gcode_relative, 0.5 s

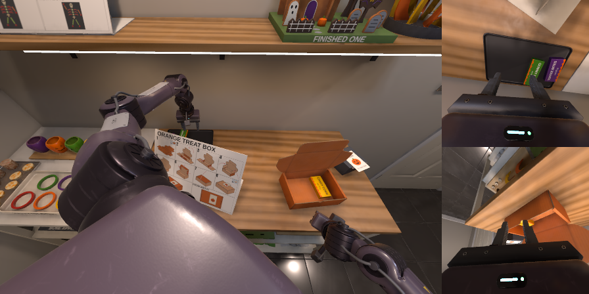R 514 -60 133, 60 10 -79, -17 98 -1, 32. L 425 661 147, 9 11 -99, -78 63 0, 62. Base. Head 48 50. Camera 105 63 778, 43 48 -77, 74 -67 0

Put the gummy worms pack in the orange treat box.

T1 G91 G1 X0.1 Y0.0 Z0.0
T2 G91 G1 X0.2 Y0.0 Z-0.1
M100 (base) -52.3 81.4 0.0
